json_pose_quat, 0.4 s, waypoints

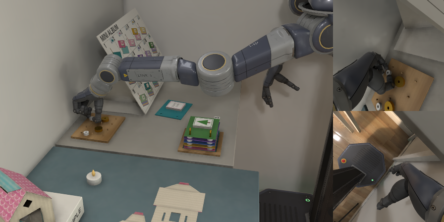R 102 -169 762, -65 4 -76, 76 7 -64, 96, tips 15 -12 123, 21 106 124, 4 106 125, -13 107 122, -28 104 102. L 738 251 804, 7 11 -99, -84 55 0, 8, tips 17 -31 106, 18 -64 107, 6 -44 74, -10 -40 66, -22 -39 59. Base. Camera 273 1249 1401, 19 -87 -46, -98 -21 0
{"right": {"position": [0.102, -0.169, 0.762], "rotation": [0.267, -0.644, -0.682, 0.220], "gripper": 0.096, "thumb": [0.015, -0.012, 0.123], "index": [0.021, 0.106, 0.124], "middle": [0.004, 0.106, 0.125], "ring": [-0.013, 0.107, 0.122], "little": [-0.028, 0.104, 0.102]}, "left": {"position": [0.738, 0.251, 0.804], "rotation": [0.058, -0.475, 0.878, 0.033], "gripper": 0.008, "thumb": [0.017, -0.031, 0.106], "index": [0.018, -0.064, 0.107], "middle": [0.006, -0.044, 0.074], "ring": [-0.010, -0.040, 0.066], "little": [-0.022, -0.039, 0.059]}, "base": [0.000, 0.000, 0.000]}

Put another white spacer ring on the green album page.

{"right": {"position": [0.102, -0.169, 0.761], "rotation": [0.263, -0.646, -0.683, 0.219]}, "left": {"rotation": [0.057, -0.474, 0.878, 0.034], "gripper": 0.002, "thumb": [0.018, -0.034, 0.106], "index": [0.019, -0.059, 0.108], "middle": [0.006, -0.044, 0.073], "ring": [-0.010, -0.040, 0.065]}}
